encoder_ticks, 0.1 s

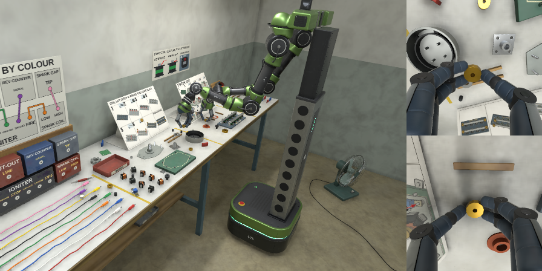R joints -38 21 64 -24 -52 -141, 552 100 17, 0 0 -100, -99 -14 0, 21, tips 0 -20 145, 12 18 146, -12 17 146. L joints 28 8 100 -25 -76 -140, 486 488 123, 0 0 -100, 36 93 0, 16, tips 0 17 145, 12 -17 145, -12 -16 146. Torso joints 704. Base. Camera -473 1907 914, 44 -78 -45, -84 -53 9
1618,2284,2780,1774,1462,445,21,0,-20,145,12,18,146,-12,17,146,2365,2138,3183,1758,1178,453,16,0,17,145,12,-17,145,-12,-16,146,704,0,0,2048

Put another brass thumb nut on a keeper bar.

1618,2284,2781,1774,1462,445,4,0,-14,143,12,13,145,-12,12,144,2365,2138,3184,1758,1178,453,1,0,7,141,12,-8,142,-12,-8,143,704,0,0,2048
